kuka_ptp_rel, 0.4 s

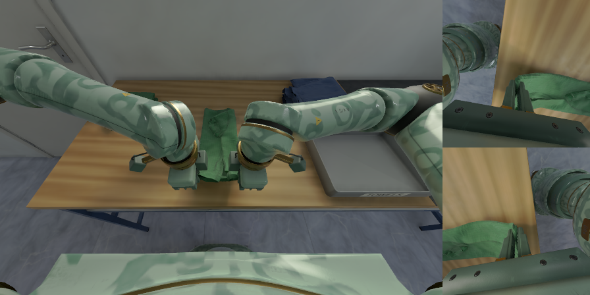R joints 91 26 -87 134 -138 112 160, 323 -55 96, 7 7 -100, -100 0 -7, 8. L joints 108 28 -103 136 111 -91 46, 325 69 96, 7 -7 -100, 100 1 7, 7. Torso joints 286. Base. Head 0 55. Camera 159 0 470, 57 0 -82, 0 -100 0

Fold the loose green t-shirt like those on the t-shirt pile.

R: PTP_REL {A1 3.57, A2 0.12, A3 6.14, A4 0.14, A5 6.76, A6 3.20, A7 -1.57}
R: GRIP(8.0)
L: PTP_REL {A1 5.38, A2 1.69, A3 4.39, A4 -0.02, A5 9.92, A6 -0.65, A7 -2.85}
L: GRIP(7.2)
SET_torso({t1 -1.4})
